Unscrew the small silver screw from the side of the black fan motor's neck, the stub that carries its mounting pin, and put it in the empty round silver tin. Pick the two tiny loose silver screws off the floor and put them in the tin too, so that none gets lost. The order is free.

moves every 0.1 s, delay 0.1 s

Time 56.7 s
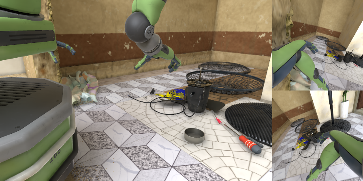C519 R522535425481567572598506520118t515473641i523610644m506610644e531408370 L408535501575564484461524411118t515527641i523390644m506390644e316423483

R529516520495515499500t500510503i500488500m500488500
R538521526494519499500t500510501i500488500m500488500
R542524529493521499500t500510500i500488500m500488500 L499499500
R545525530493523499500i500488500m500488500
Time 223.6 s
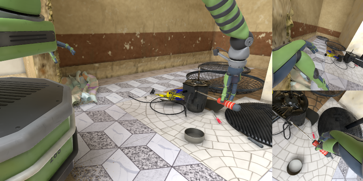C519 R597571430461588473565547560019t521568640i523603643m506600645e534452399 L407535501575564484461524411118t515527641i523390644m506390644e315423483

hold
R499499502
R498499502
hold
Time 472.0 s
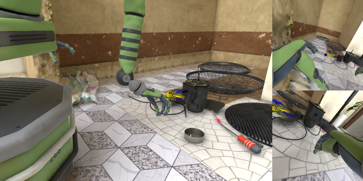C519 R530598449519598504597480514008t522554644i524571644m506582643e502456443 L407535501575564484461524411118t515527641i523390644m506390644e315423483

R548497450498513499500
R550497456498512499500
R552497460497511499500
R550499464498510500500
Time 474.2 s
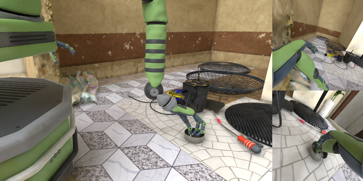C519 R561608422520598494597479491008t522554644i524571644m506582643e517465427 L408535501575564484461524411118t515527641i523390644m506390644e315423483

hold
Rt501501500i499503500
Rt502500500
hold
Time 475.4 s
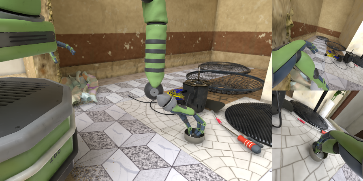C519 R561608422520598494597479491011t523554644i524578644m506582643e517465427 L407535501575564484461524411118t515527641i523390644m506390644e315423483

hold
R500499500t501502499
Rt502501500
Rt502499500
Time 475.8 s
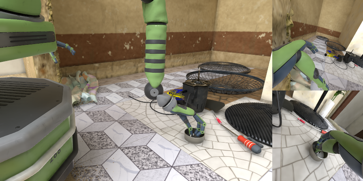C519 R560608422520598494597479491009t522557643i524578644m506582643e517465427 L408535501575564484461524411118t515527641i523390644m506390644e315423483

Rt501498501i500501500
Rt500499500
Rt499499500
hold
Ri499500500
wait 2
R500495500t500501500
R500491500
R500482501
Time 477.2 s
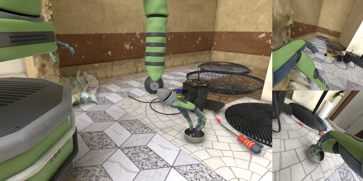C519 R561600422520598494597479491010t523556644i523579644m506582643e517459428 L408535501575564484461524411118t515527641i523390644m506390644e315423483

R500474500
R500483499
R500491500
hold
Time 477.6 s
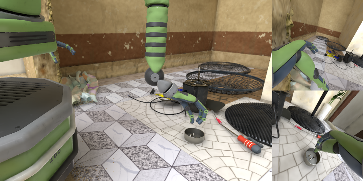C519 R561593422520598494597479491010t523556644i523579644m506582643e518450428 L408535501575564484461524411118t515527641i523390644m506390644e315423483

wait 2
R496495501501499499500
R491489502501497498500
R482480505502493497500
R473472507502489495500
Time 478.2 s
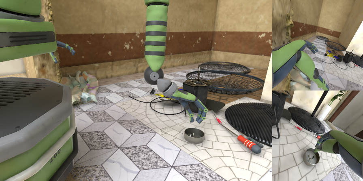C519 R560592422521598494597479492010t523556644i523579644m506582643e517449428 L408535501575564484461524411118t515527641i523390644m506390644e315423483

R465464509502486494500
R460459510502484493500
R458456511502483493500
R457456510502483493500
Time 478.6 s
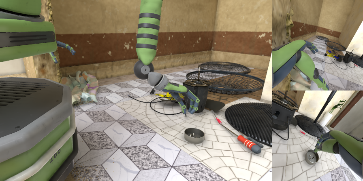C519 R552584424526597499597474502010t523556644i523579644m506582643e514442431 L408535501575564484461524411118t515527641i523390644m506390644e315423483

R458457510503483493500e486477511
R461460509503484494500
R469468508502487495500
R477477505502491496500
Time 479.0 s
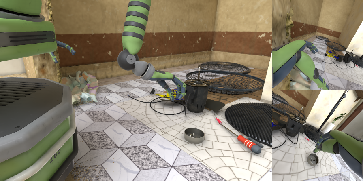C519 R539569429533594507592466520010t523556644i523579644m506582643e510435435 L408535501575564484461524411118t515527641i523390644m506390644e315423483

R487486503
hold
R497497501500499500500
R499498500
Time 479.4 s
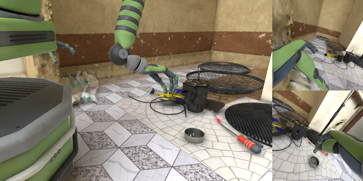C519 R533563430536593511589462527010t523556644i523579644m506582643e508432437 L407535501575564484461524411118t515527641i523390644m506390644e315423483

hold
hold
hold
hold
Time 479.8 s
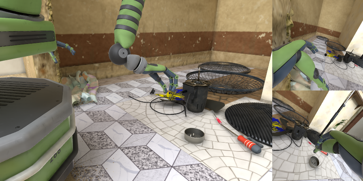C519 R533563430536593511589463527010t523556644i523579644m506582643e507432437 L407535501575564484461524411118t515527641i523390644m506390644e315423483

R500500499
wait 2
Rt493463503i500487500m500484500
Rt492455502i500493500m500490500
Rt494461501i500501500m500498500
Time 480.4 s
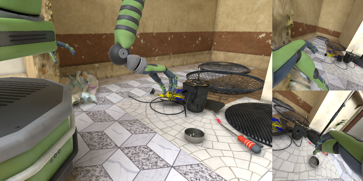C519 R533563430536593511589463527020t520539647i523573644m506575644e508432437 L408535501575564484461524411118t515527641i523390644m506390644e315423483

Rt498475498i500513500m500512500
Rt500480498i500516500m500514500
Rt500481498i500517500m500515500
Rt499480500i500517500m500516500
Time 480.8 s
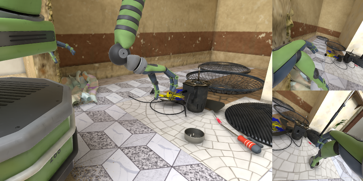C519 R533563430536593511589463527061t516506646i523583644m506582644e508432437 L408535501575564484461524411118t515527641i523390644m506390644e315423483

Rt499478498i500517500m500518500
Rt500482497i500514500m500519500
Rt500486496i500511500
Rt500491497
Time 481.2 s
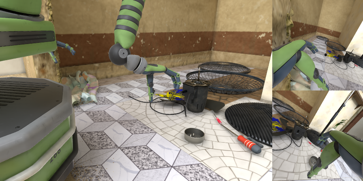C519 R533563430536593511589463527112t515479643i523606644m506607644e508432437 L408535501575564484461524411118t515527641i523390644m506390644e315423483

hold
hold
hold
hold
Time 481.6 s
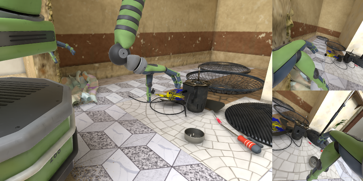C519 R533563430536593511589463527118t515473641i523610644m506610644e508432437 L408535501575564484461524411118t515527641i523390644m506390644e315423483

hold
hold
hold
hold
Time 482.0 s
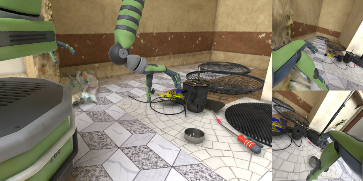C519 R533563430536593511589463527118t515472641i523610644m506610644e508432437 L408535501575564484461524411118t515527641i523390644m506390644e315423483

hold
hold
hold
hold
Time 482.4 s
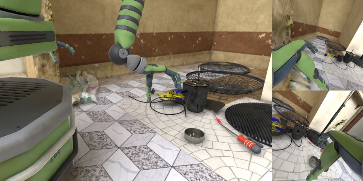C519 R533563430536593511589463527118t515472641i523610644m506610644e508432437 L408535501575564484461524411118t515527641i523390644m506390644e315423483

done
